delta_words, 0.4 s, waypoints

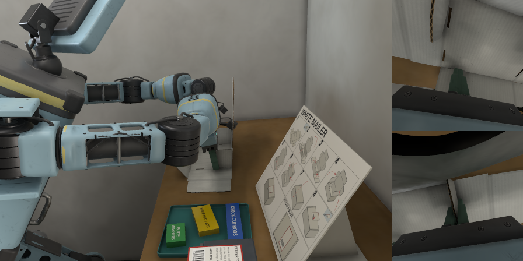R 22 481 1003, 15 99 -1, -6 0 -100, 3. L -36 463 1178, -19 98 -2, -7 -3 -100, 0. Base. Camera 497, -3 33 94, 100 9 0

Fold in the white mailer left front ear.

R right 2 down 16 ccw 1 open 1 L right 2 down 4 away 2 tipaway 0 open 1 B500500500
